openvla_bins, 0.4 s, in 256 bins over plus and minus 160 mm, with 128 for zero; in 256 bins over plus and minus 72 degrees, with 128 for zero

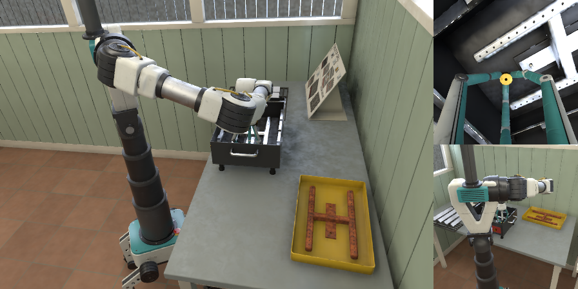R 135 28 1410, 9 82 56, 95 -24 20, 20, tips 0 -16 198, 14 9 199, -14 8 198. Base. Camera 908, -9 -82 -57

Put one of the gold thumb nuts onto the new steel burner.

129 96 125 126 103 111 30 128 128 128 128 128 128 128 128 128 128 128 128
